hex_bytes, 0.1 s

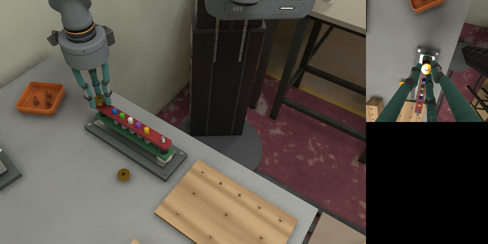R -218 626 597, 0 100 0, -29 0 96, 29. Base. Camera 737, 0 77 64, 100 0 0

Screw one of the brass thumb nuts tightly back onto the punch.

8008008008077E77FCB0B800800800
